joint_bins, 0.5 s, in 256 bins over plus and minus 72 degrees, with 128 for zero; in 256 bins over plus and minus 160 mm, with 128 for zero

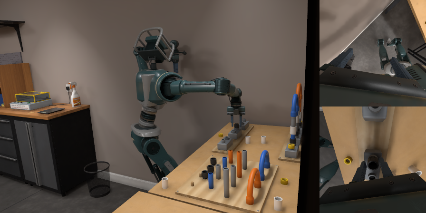R joints 93 53 -109 97 -91 74 -9, 471 -280 70, 0 -1 -100, 80 -60 0, 39. L joints -1 131 34 114 141 -96 25, 302 269 412, 0 -1 -100, -27 -96 1, 110. Torso joints 398. Base. Camera -539 -1703 585, 32 92 -21, 94 -34 -8

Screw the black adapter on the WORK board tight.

128 128 128 128 128 128 27 90 128 128 128 128 128 128 128 255 128 128 128 128
